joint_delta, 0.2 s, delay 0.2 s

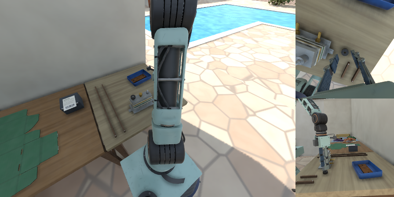R joints 30 27 -6 109 4 44 -75, 409 -261 64, 0 1 -100, 60 -80 -1, 50. Torso joints 293. Camera -15 94 625, 54 -34 -77, -54 -84 0

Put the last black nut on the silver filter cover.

R503534504513506448501500
